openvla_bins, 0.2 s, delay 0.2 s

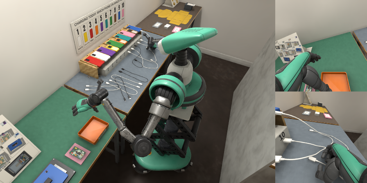R 122 -460 1865, -35 39 85, 74 -45 50, 10, tips 17 29 106, 18 65 107, 7 44 74, -10 40 66, -22 39 60. L -294 108 1002, -6 56 83, 100 6 3, 96, tips 15 12 123, 21 -106 124, 4 -106 125, -13 -107 122, -28 -104 102. Base. Camera 1014, 6 -70 -72

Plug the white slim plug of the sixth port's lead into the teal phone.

126 128 131 128 128 128 26 128 128 128 128 128 128 128 128 128 128 128 128 128 128 128 128 128 128 128 128 128 255 128 128 128 128 128 128 128 128 128 128 128 128 128 128 128 128 128 128
